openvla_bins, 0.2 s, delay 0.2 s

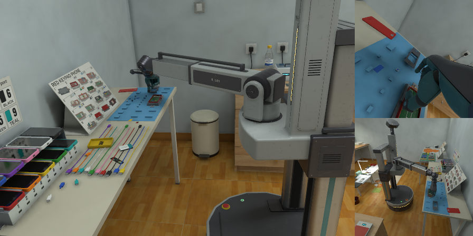R -161 -171 1837, 8 91 41, 17 -42 89, 32, tips 16 13 110, 15 84 114, 6 36 86, -9 31 78, -19 32 70. Base. Camera 1405, -7 -91 -40

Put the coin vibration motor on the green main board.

125 131 133 127 128 129 28 129 134 128 129 123 129 128 128 128 128 128 128 128 128 128 128 128 128
